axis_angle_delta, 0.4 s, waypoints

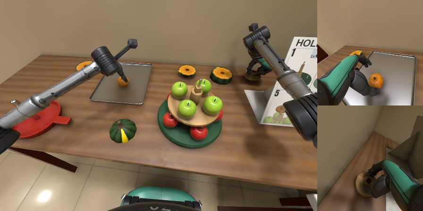R 686 -434 47, 25 -7 -97, -11 -99 4, 27, tips 15 24 124, 23 66 125, 6 66 125, -10 43 56, -22 41 51. L 589 217 79, 36 -11 -93, -69 -71 -18, 75, tips 15 -2 124, 24 -91 125, 6 -92 125, -10 -40 66, -22 -39 60. Base. Head 4 44. Camera 134 5 432, 62 5 -78, 7 -100 -1

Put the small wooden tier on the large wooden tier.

right position: -1.4 7.1 4.6; rotation: -0.01 0.01 1.00 19.0; gripper: 1.2; thumb: 0.2 1.9 -0.5; index: -0.1 -0.9 -0.3; middle: 0.0 -0.8 -0.3; ring: 0.0 0.0 0.0; little: 0.1 -0.1 0.1
left position: 0.0 0.0 0.0; rotation: 0.74 0.27 -0.62 0.1; gripper: 7.5; thumb: 0.0 0.0 0.0; index: 0.0 0.0 0.0; middle: 0.0 0.0 0.0; ring: 0.0 0.0 -0.1; little: 0.1 0.0 -0.1
base: 0.0 0.0 0.0
